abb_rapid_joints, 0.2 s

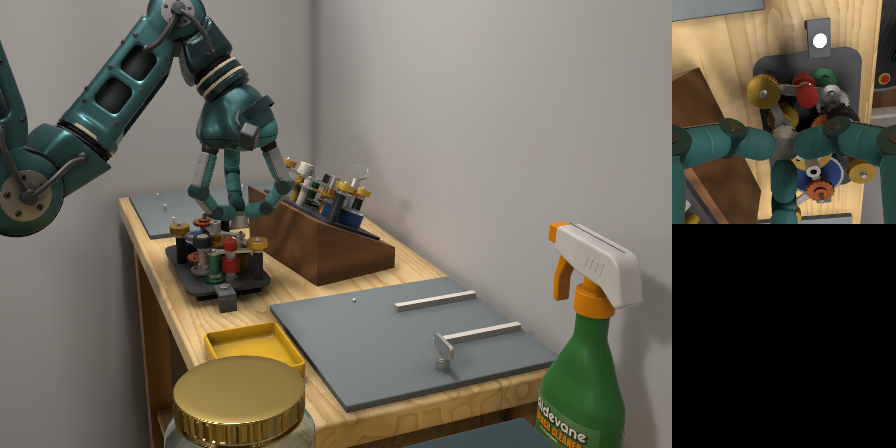R joints -44 5 129 -35 -107 -140, 348 175 89, 0 0 -100, -97 25 0, 14, tips 0 -15 136, 14 8 137, -12 7 136. Torso joints 666. Base. Camera 458 -701 379, 1 95 -32, 100 -1 1
MoveAbsJ [-44.3,4.9,128.9,-35.2,-106.7,-139.8], vmax, fine, tool0;
g_MoveTo 14.1;
Set_thumb [0.0,-15.3,136.5];
Set_index [14.4,8.3,136.7];
Set_middle [-12.3,7.1,136.3];
Set_torso [665.8];
Set_base [0.0,0.0,0.0];

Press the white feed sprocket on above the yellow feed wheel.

MoveAbsJ [-44.0,4.9,128.8,-35.0,-106.6,-139.8], vmax, fine, tool0;
g_MoveTo 0.0;
Set_thumb [0.0,-8.9,132.6];
Set_index [5.9,3.3,131.2];
Set_middle [-4.9,2.6,130.9];
